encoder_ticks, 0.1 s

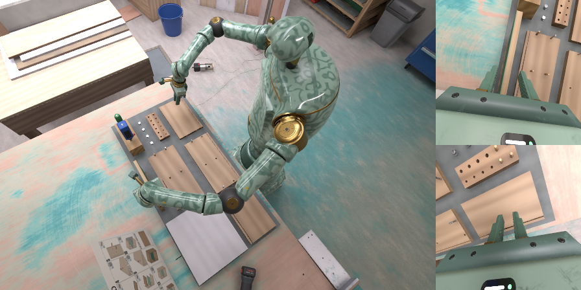R joints 85 34 -97 91 98 -76 57, 534 -136 130, 18 16 -97, 42 -90 -7, 20. L joints 64 47 -51 63 112 -87 -24, 608 356 171, 28 -41 -87, -82 -57 0, 45. Torso joints 371. Base. Camera 336 655 1183, -3 -45 -89, -100 -2 4
3020,2432,943,3078,3166,1183,2692,20,2779,2582,1471,2764,3327,1054,1770,45,371,0,0,2048

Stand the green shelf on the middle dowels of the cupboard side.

3009,2379,1000,3010,3249,1179,2437,20,2779,2582,1470,2765,3327,1054,1772,45,371,0,0,2048
